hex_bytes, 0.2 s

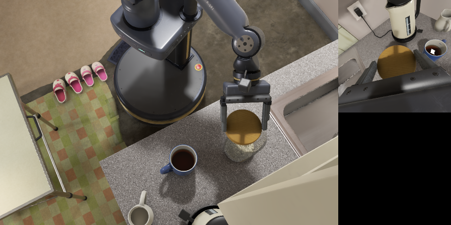R 184 768 227, 3 64 -77, -100 0 -3, 97. Camera 992, -2 94 33, 100 2 0

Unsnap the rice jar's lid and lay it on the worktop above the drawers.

7FC81C7F8800800800354
